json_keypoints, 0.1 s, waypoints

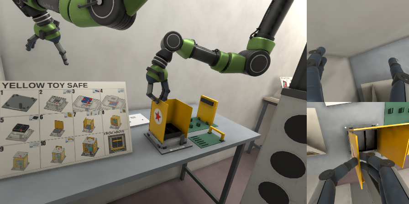R 325 141 205, -3 -21 -98, -18 -96 21, 0, tips 0 -7 144, 12 7 146, -12 7 146. L 702 479 339, 59 -2 -81, -50 -80 -35, 126, tips 0 75 145, 12 -74 147, -12 -74 147. Base. Camera -138 570 410, 72 -62 -32, -62 -78 11
{"right": {"points": [328.8, 166.4, 322.6, 327.2, 150.9, 203.2, 323.7, 131.6, 207.4], "thumb": [0.0, -6.7, 143.6], "index": [11.5, 6.5, 145.8], "middle": [-11.5, 6.8, 145.7]}, "left": {"points": [630.6, 481.6, 435.4, 665.5, 421.3, 313.3, 738.0, 537.5, 364.2], "thumb": [0.0, 75.2, 145.4], "index": [11.5, -74.1, 146.5], "middle": [-11.5, -74.1, 146.5]}, "base": [0.0, 0.0, 0.000]}

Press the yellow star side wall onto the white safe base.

{"right": {"points": [334.2, 165.2, 317.1, 332.6, 149.6, 197.7, 329.1, 130.4, 201.9], "thumb": [0.0, 20.4, 126.6], "index": [11.5, -16.9, 132.4], "middle": [-11.5, -17.1, 131.7]}, "left": {"points": [631.2, 481.2, 435.7, 665.4, 421.3, 313.3, 738.3, 537.3, 364.1]}, "base": [-0.6, -0.6, 0.000]}
